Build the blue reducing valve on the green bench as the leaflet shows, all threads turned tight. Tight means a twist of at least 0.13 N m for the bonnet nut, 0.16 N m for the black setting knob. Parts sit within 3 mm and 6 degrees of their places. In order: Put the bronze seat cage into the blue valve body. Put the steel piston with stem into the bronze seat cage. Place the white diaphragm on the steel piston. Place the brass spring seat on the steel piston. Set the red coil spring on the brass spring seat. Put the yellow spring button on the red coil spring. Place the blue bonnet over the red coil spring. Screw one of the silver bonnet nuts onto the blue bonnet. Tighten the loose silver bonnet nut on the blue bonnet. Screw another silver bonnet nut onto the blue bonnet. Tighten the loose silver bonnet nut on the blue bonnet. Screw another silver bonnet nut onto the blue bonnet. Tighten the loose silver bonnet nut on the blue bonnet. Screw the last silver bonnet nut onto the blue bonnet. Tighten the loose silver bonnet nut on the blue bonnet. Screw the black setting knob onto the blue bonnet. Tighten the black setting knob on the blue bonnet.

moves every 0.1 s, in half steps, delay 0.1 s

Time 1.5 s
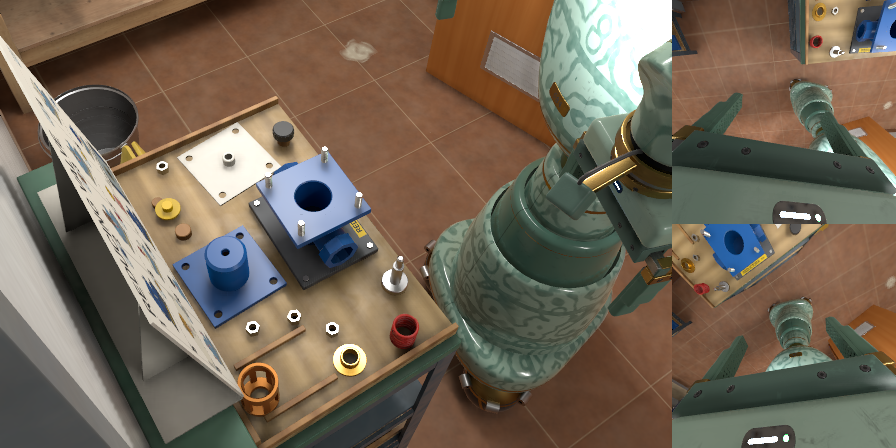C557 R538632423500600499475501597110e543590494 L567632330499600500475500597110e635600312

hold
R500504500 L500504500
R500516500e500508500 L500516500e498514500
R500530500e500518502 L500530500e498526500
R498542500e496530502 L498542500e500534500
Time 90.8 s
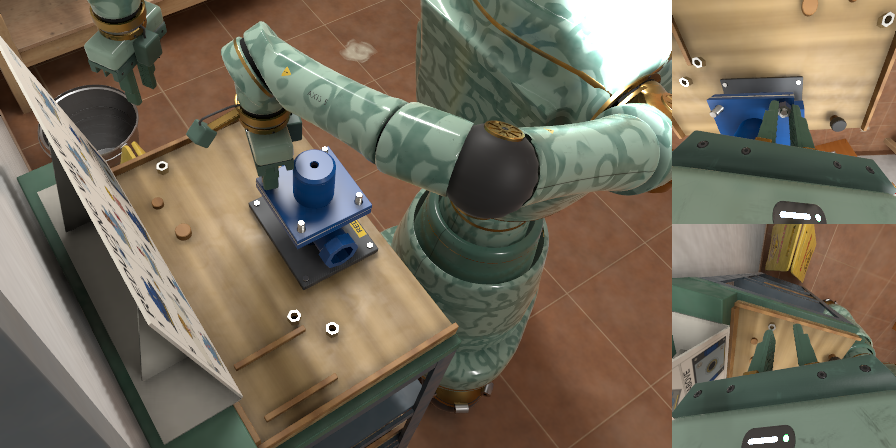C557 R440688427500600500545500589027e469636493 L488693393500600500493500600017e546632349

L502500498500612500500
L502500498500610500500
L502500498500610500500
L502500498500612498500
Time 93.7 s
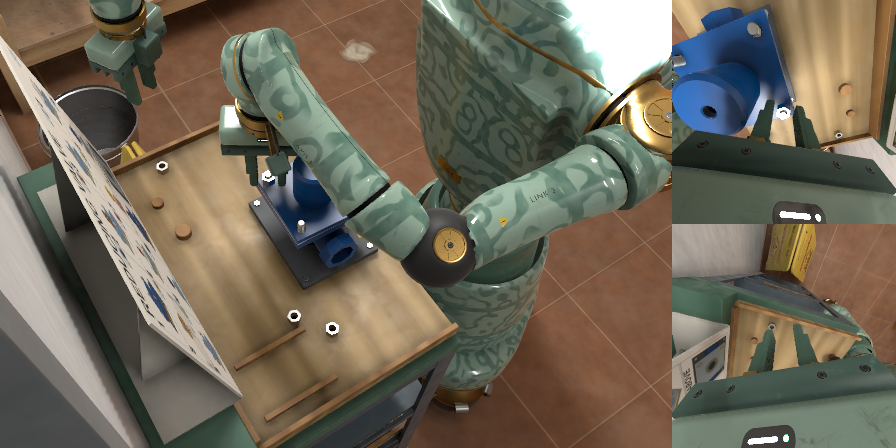C557 R440688427500600500545500589027e469636493 L488694393500600500400500493028e540666349

L502498500500384500500e504462486
L502498498500384502500
L502498500500384502500
L502498500502384500500
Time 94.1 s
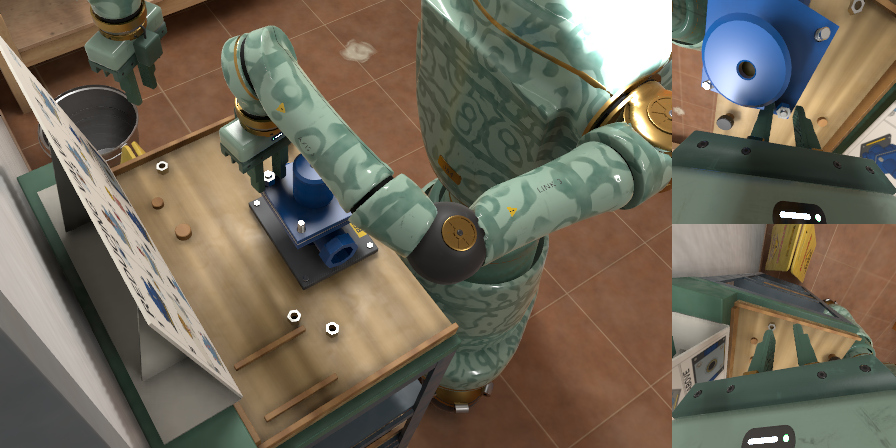C557 R440688427500600500545500589027e469636493 L488693393499600500442499419028e541656346

L502498500502384500500
L500498500500384500500
L500498502500384502500
L502498502500386502500
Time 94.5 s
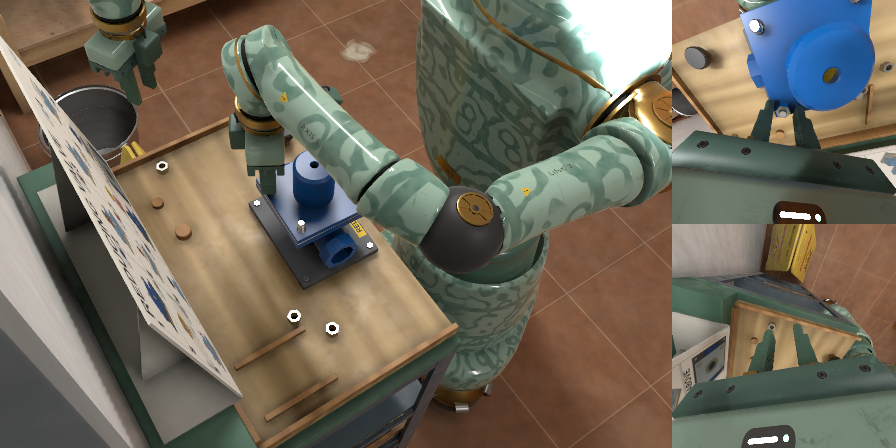C557 R440688427500600500545500589027e469636493 L488693393500600500527500404028e543646346

L502498500500384500500
L502498500500382500500
L502498500500386500500
L502498500500386500500
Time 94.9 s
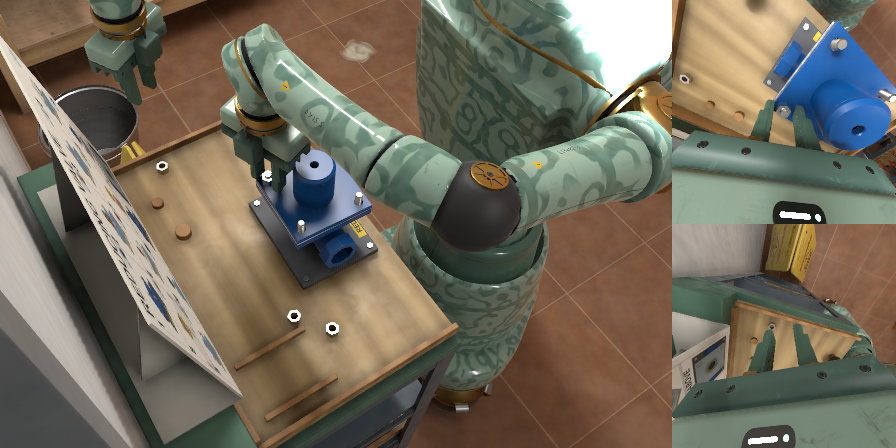C557 R440688427500600500545500589027e469636493 L488693393500600500592500461028e545637347

L502498500500384500500
L502498502500382500500
L502498502500384500500
L502498500500384502500
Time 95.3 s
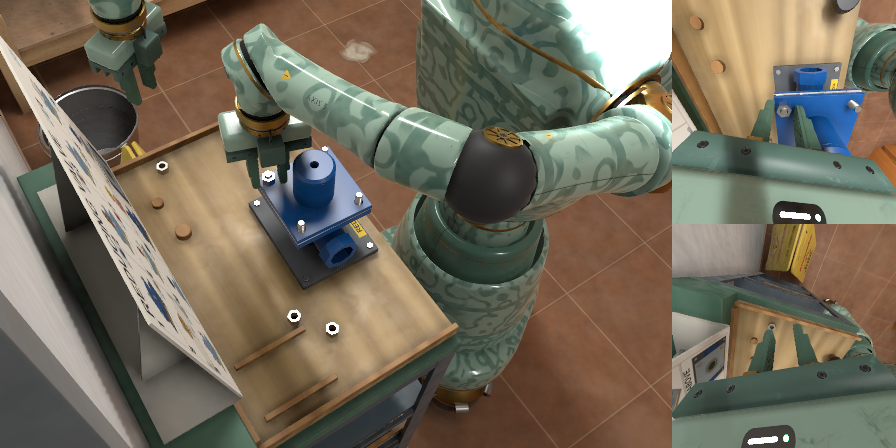C557 R440688427500600500545500589027e469636493 L488694393500600500582500557028e547628351

L502498500500384502500
L502498502500384500500e502486510
L500498500500384500500e500500500
L500500500500384500500e498504500
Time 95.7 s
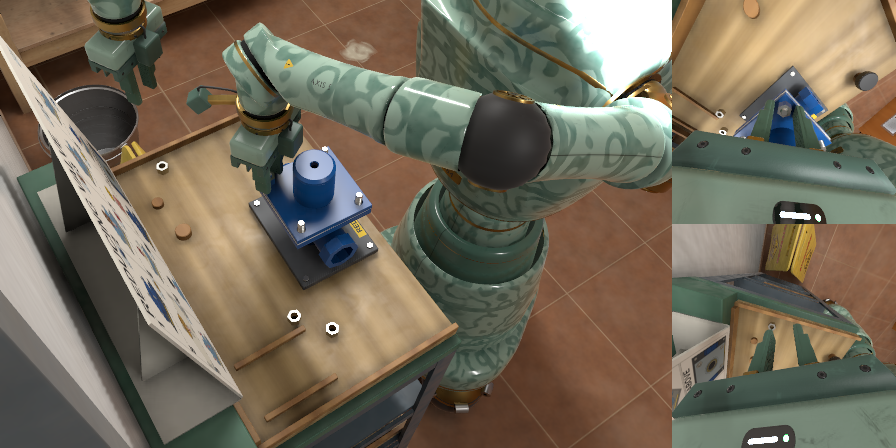C557 R440688427500600500545500589027e469636493 L488693393499600500508500600028e548623353

L502500500500384500500e498504500
L502498500500392500473e500504496
L502498500500432500500
L500498500500478500500
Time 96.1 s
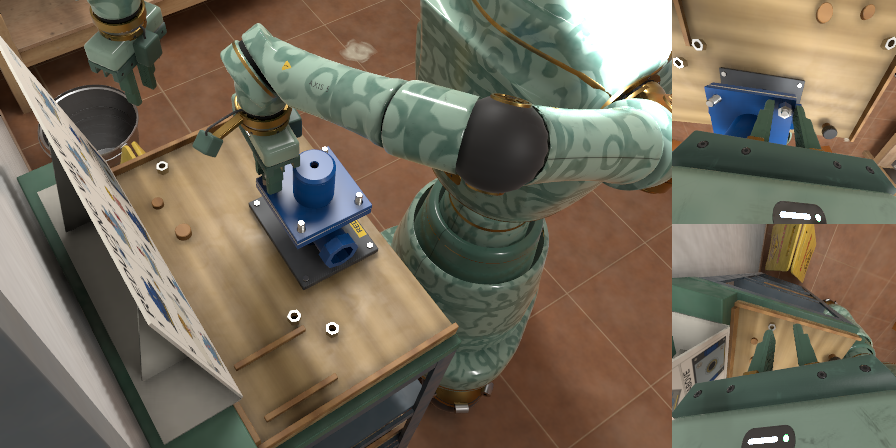C557 R440688427500600500545500589027e469636493 L488693393500600500439500580017e547624353

hold
L502498498500508500500
L502498498500548500500
L502500498500590500500
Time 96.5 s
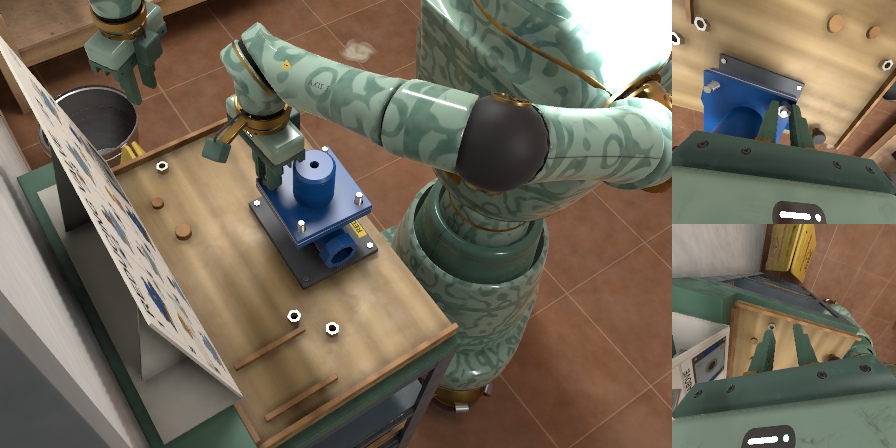C557 R440688427500600500545500589027e469636493 L488693393500600500444500583017e547625352

L502500498500610500500
L500500498500612500500
L500500498500612500500
L500500498500612500500
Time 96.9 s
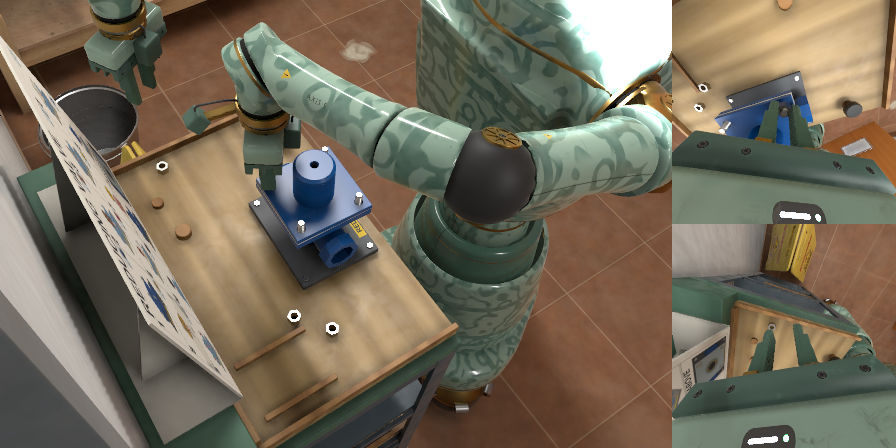C557 R440688427500600500545500589027e469636493 L488693393500600500522500597017e545635348

L500500500500612500500
L500500500500612500500
L500500500500612500500
L502500500500612498500
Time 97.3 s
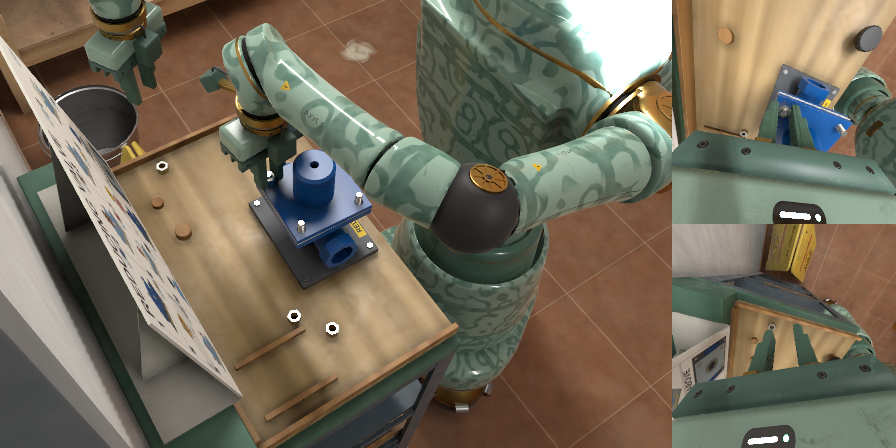C557 R440688427500600500545500589027e469636493 L488693393499600500593501537017e543644346

L502500500500612498500
L502500500500612500500
L502500500500612500500
L502500500500612500500e492550508
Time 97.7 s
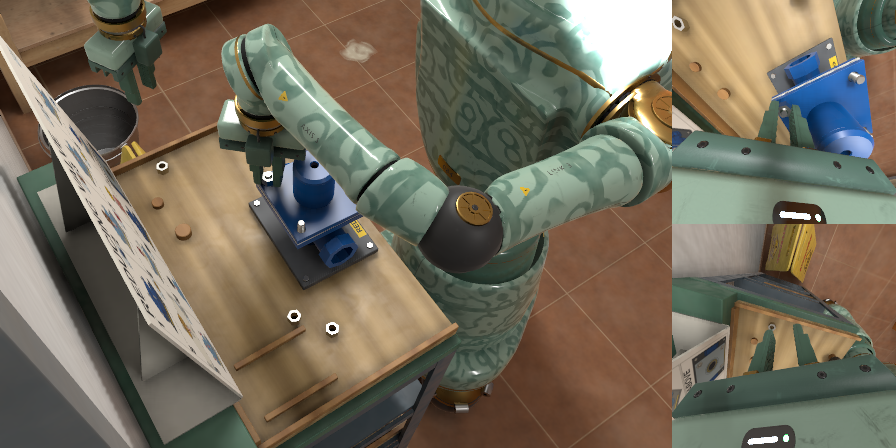C557 R440688427500600500545500589027e469636493 L488693393499600500589500454017e542653346

L502500500500612498500
L502500500500612498500
L502500500500612500500e498518504
L502500500500612500500e500500498
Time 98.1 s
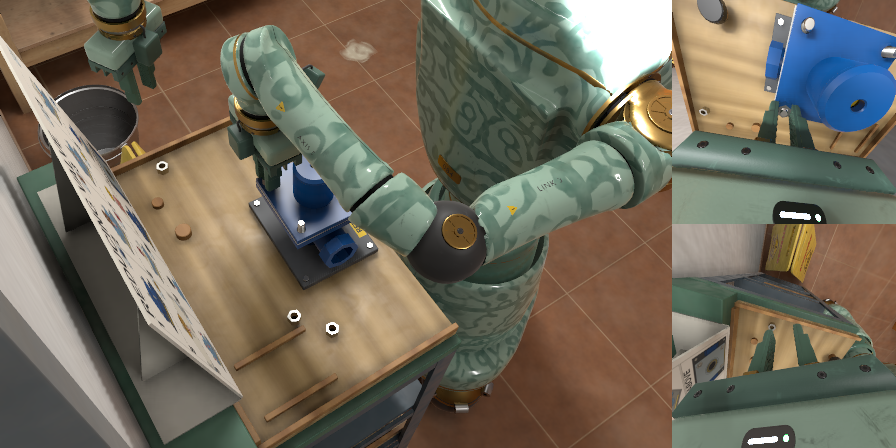C557 R440688427500600500545500589027e469636493 L488693393500600500533500406017e541661348

L502500498500610498500e500502500
L502500498500610498500e500504500
L502500498500612500500e500498498
L502500498500604500500e500500500
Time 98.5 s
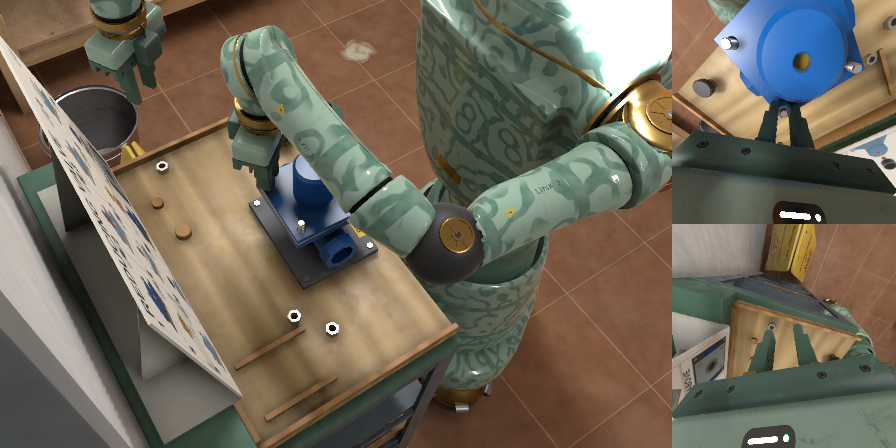C557 R440688427500600500545500589027e469637493 L488693394500600500451500413017e541661348

L502500498498564500500
L502500498498524500500
hold
hold
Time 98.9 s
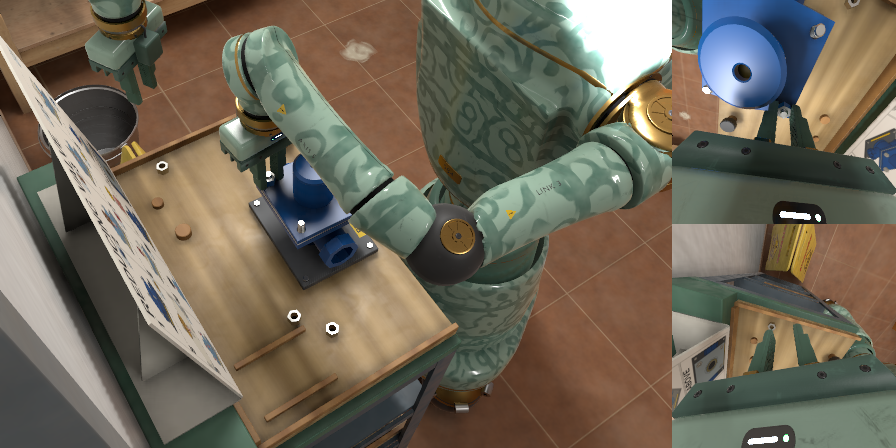C557 R440688427500600500545500589027e469636493 L488693393500600500421500439018e541662348

L500500498500500500510
hold
hold
hold
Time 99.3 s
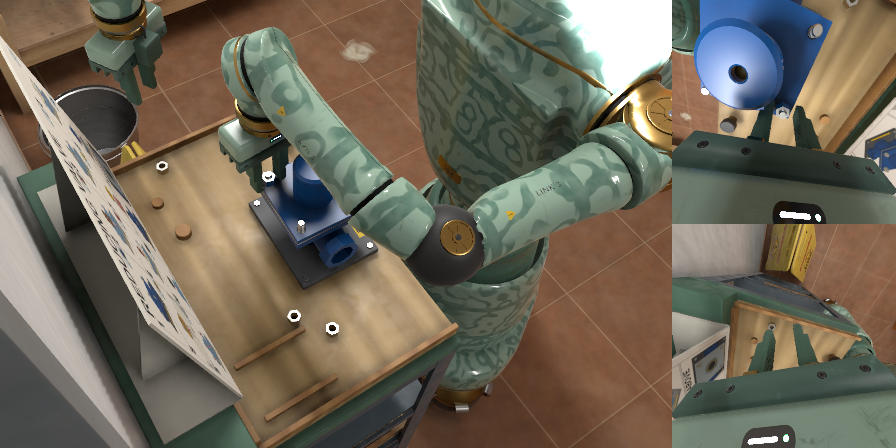C557 R440688427500600500545500589027e469636493 L488694393500600500421500439028e541662348

L502494504
L502468502
L502440498500496500500e502432498
L504422490500476500500
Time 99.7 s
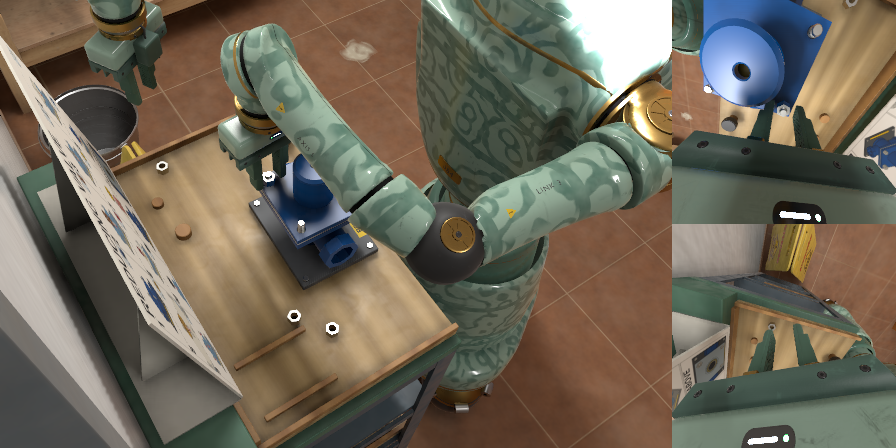C557 R440688427500600500545500589027e469636493 L488687393500600500422500438028e541655348

L507422478500452500500
L509442466500426500500
L513470460500410500500
L513492456500404500500
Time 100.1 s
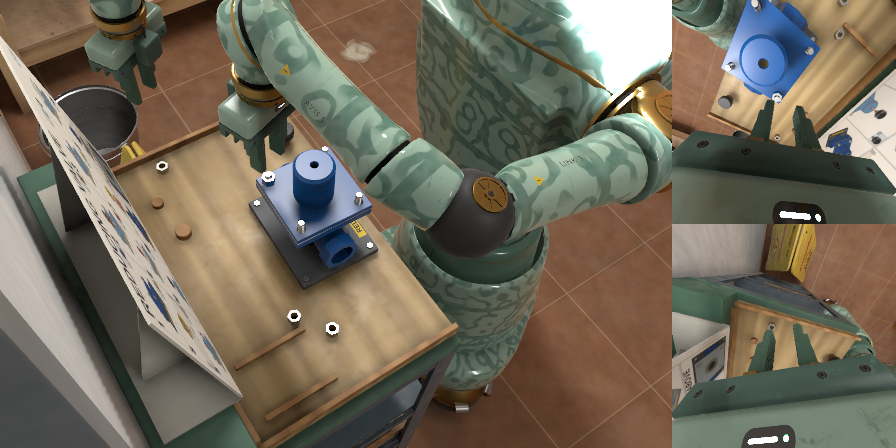C557 R440688427500600500545500589027e469636493 L489675387500600500455500411028e546639344

L513504454500402502500e529478469
L513512456500404502500
L513516456500402500500
L511520456500402500500
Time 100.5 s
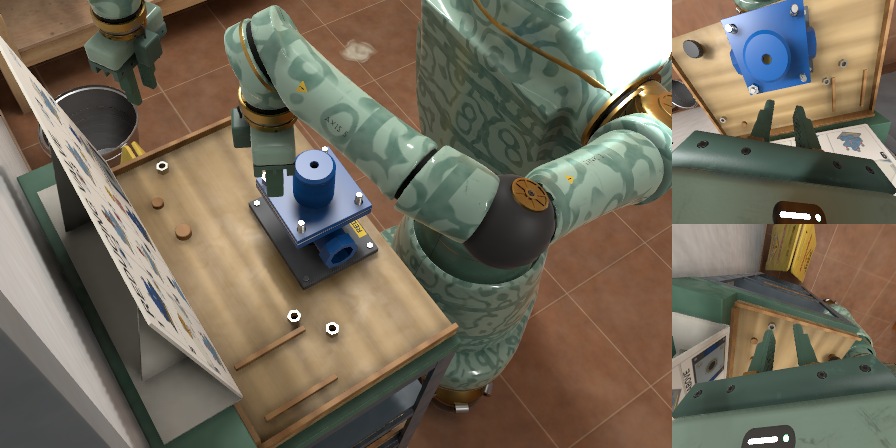C557 R440688427500600500545500589027e469636493 L492677376499600500537500407028e553634337

L513524458500404500500
L513526458500404500500
L513530456500404500500
L511534456500406500500
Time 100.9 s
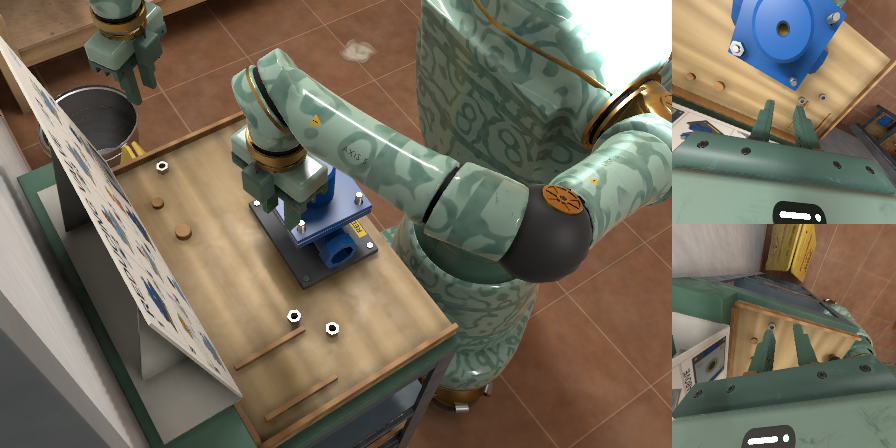C557 R440688427500600500545500589027e469636493 L494684366500600500590500457028e559631332

L513538458500406500500
L513544458500406500500
L511554460500410500500e518498486
L511568464500418500500e512504488
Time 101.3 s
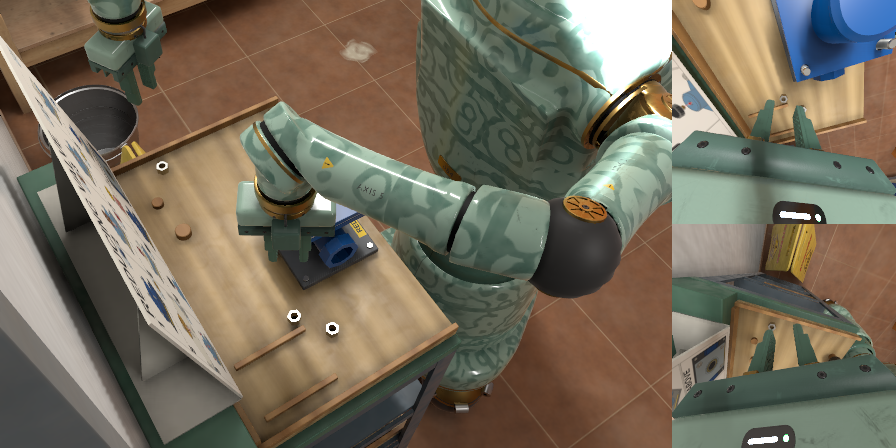C557 R440688427500600500545500589027e469636493 L496692358500600500598500518028e563631328

L509574468500430500500
L506568482500456500500
L504556492500480500500
L502530498500492500500
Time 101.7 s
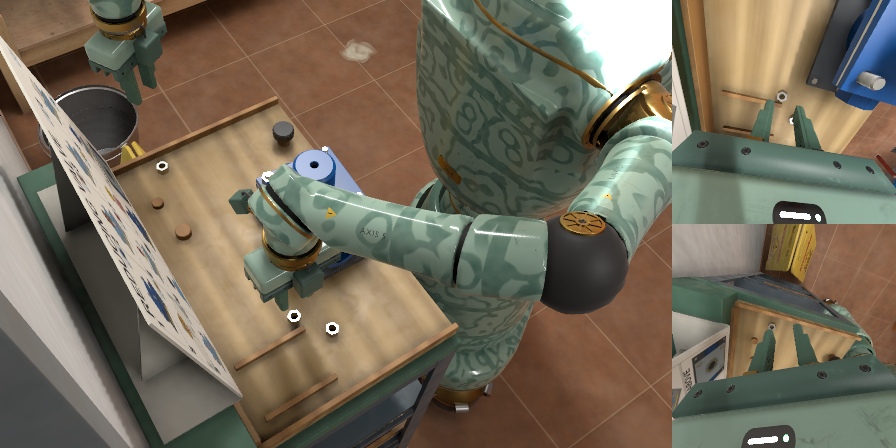C557 R440688427500600500545500589027e469636493 L497708352500600501581500558028e563636326

hold
hold
hold
L498518500498504500500
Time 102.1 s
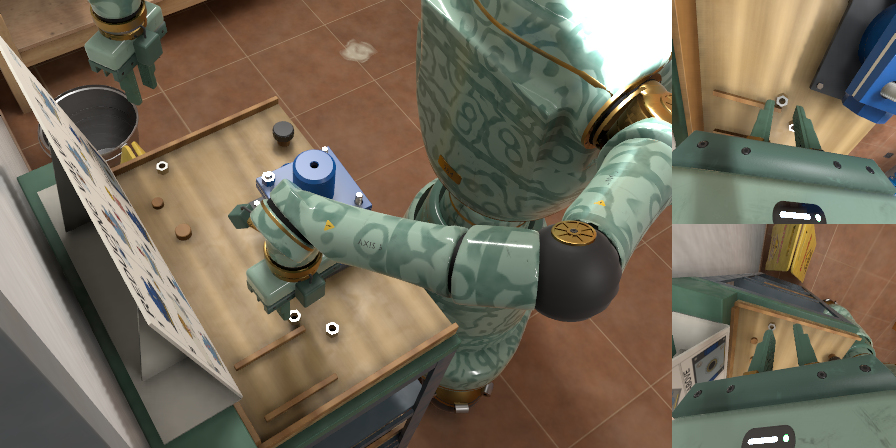C557 R440688427500600500545500589027e469636493 L498710352500600501580500560028e563636326

L496536498498506500500
L498538498
L500530500
L502518502
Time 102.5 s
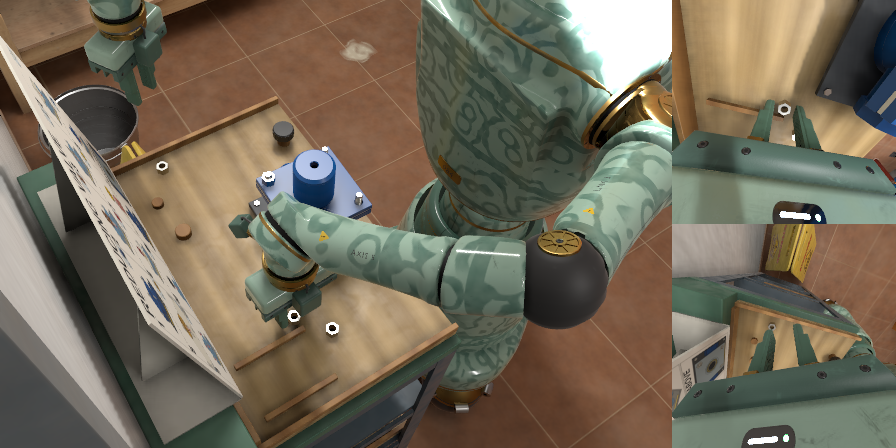C557 R440688427500600500545500589027e469636493 L497718352500600500581500558028e561641326

L502508500500502502472
hold
L500498500500500500500
hold
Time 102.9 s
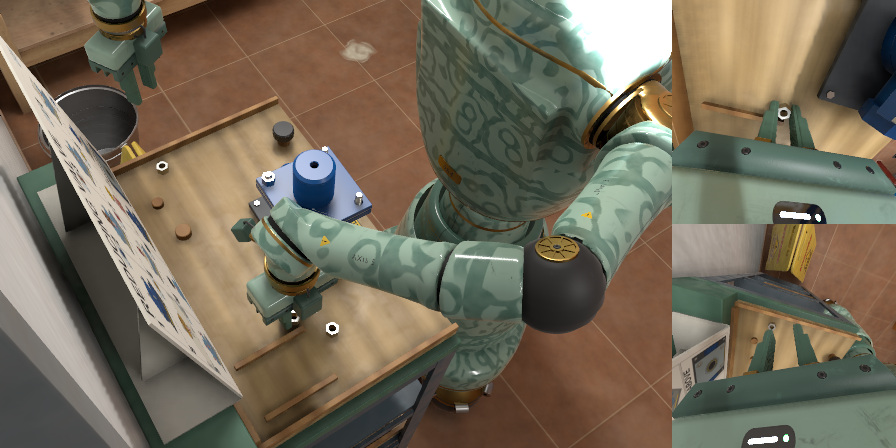C557 R440688427500600500545500589027e469636493 L497719352499600500582501557017e562642325

L502494502
L504464504500496500500
L506432508500488500500
Re500500502 L512410520500468500500e516432516
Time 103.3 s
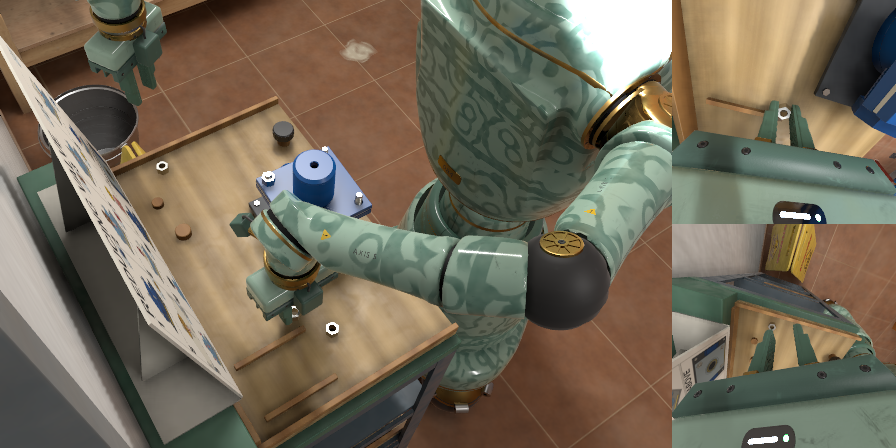C557 R440688427500600500545500589027e469636493 L497712353499600500579501561017e563637326

L521404535500448500500e515418526
L529412547500430500500
L533424555502418498500e523432527
L537434559502412498500e519446524
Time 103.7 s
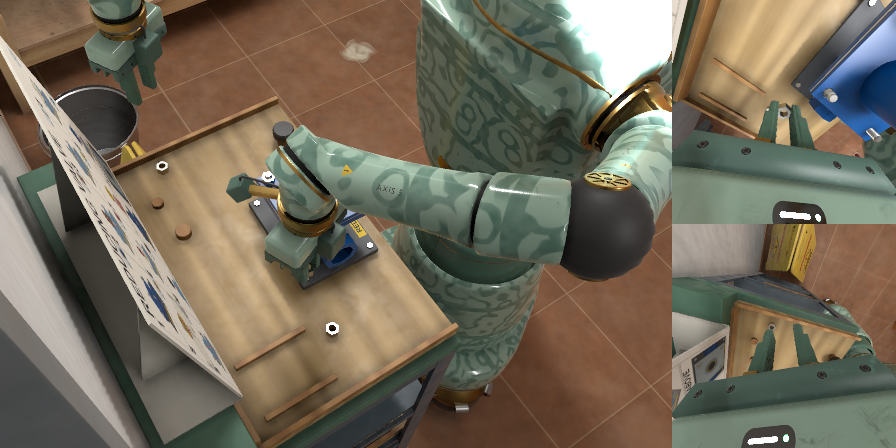C557 R440688427500600500545500589027e469637493 L503693362499600500540501591017e568620332

L539442561500408500500e519448526
L539450563500406500500e517454526
L538456565502404500500e513464524
L535474557502412500500e510476518
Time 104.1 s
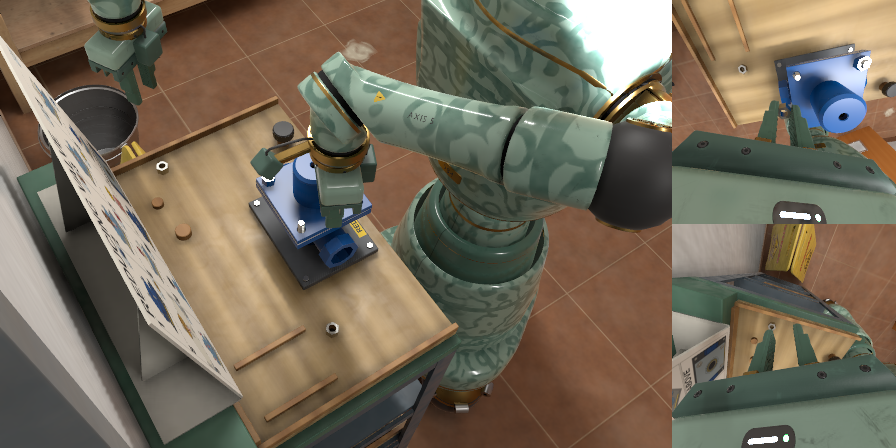C557 R440688427500600500545500589027e469636493 L512681375499600500470500595017e572610337

L531496549502424498500e502490510
L521524535502448498500e492502504
L512540518500472500500e486508502
L506528508500488500500
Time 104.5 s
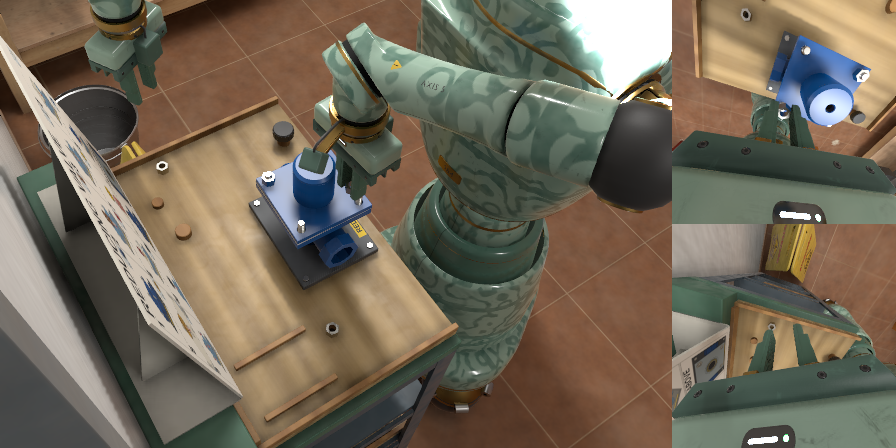C557 R440688427500600500545500589027e469636493 L516685383500600500434500575017e571609339

L504510502
hold
hold
L510506508500500502500
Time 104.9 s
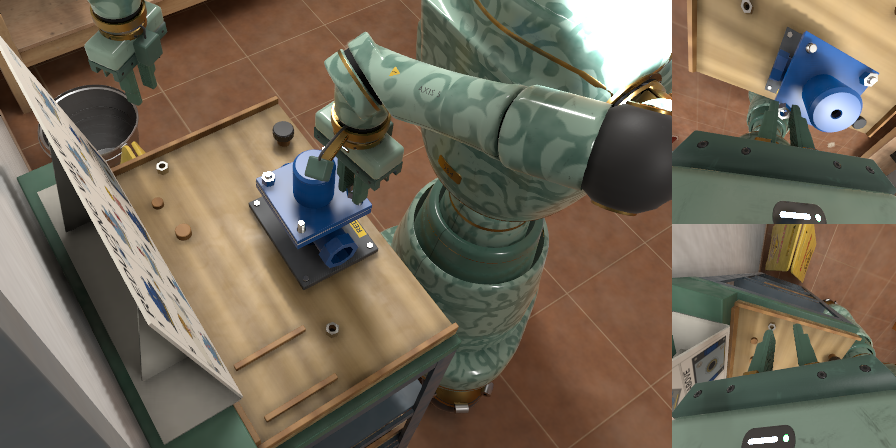C557 R440688427500600500545500589027e469636493 L517687383500600500433500574017e570610339

L518512514
L514510510
L506508504
L502510500
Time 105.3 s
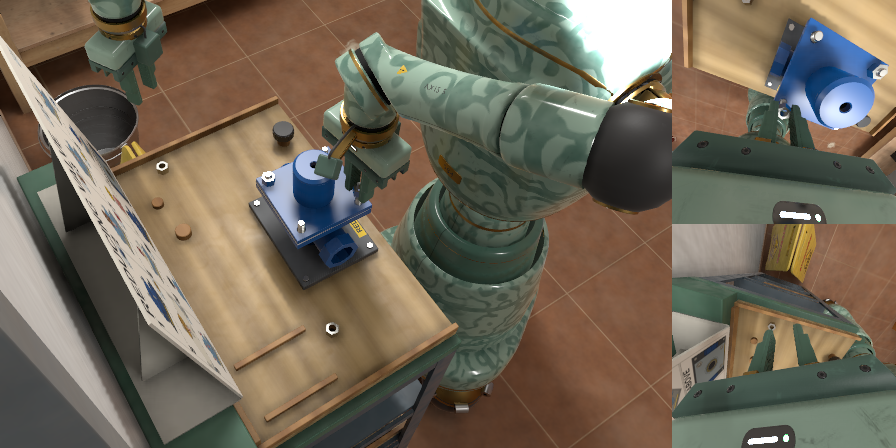C557 R440688427500600500545500589027e469636493 L519690385499600500433499574017e570609339

L500510500
L500514502
L500516502500508500500
L502510500500548500500
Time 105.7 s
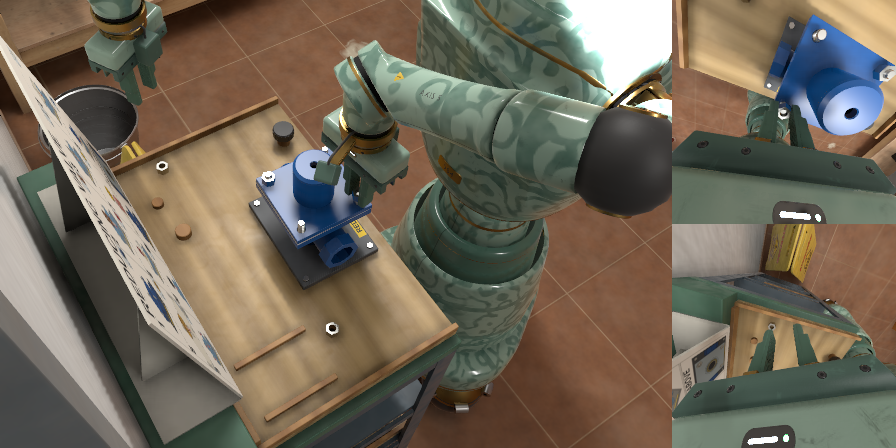C557 R440688427500600500545500589027e469636493 L519692385500600500435500576017e569611338

L500504500500592502500
L500502500500612500500
L500502500500618500500
L500502498500618500500
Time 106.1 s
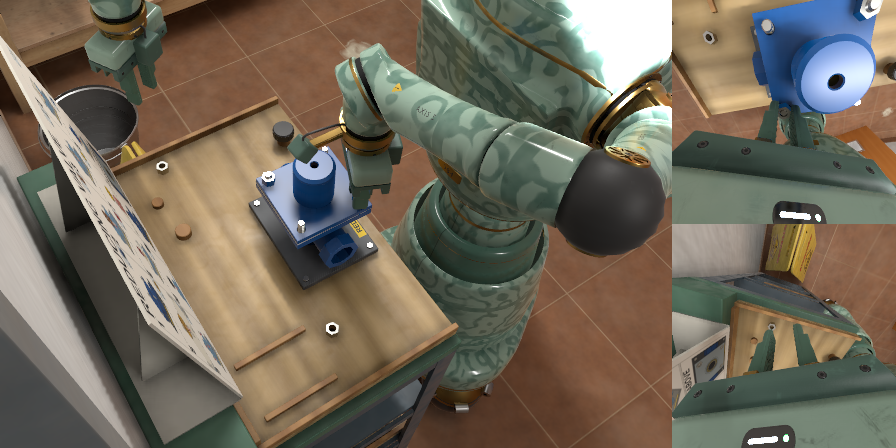C557 R440688427500600500545500589027e469636493 L519693385499600500507500600017e567621332

L500504498498616500500
L500504498498618500500
L500504496498616500500
L500504496498616500500
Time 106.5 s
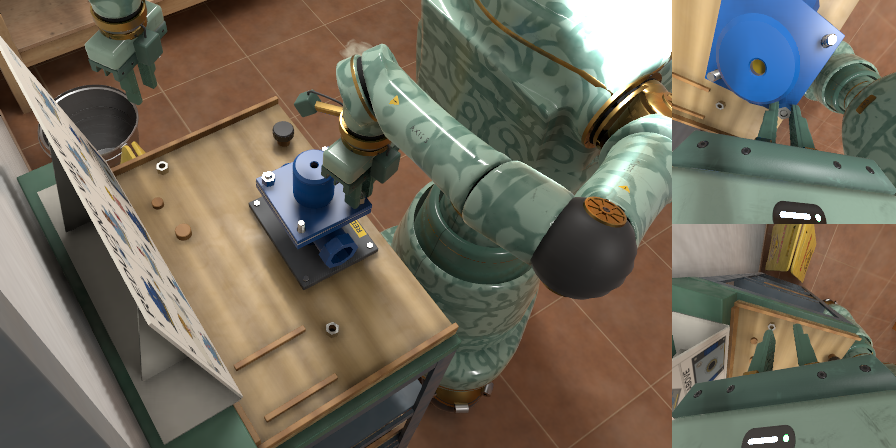C557 R440688427500600500545500589027e469636493 L519693386499600500582500557017e564632327

L498504496498616500500
L498504496498618500500
L498504496498618502500
L496504496498618502500e488558494
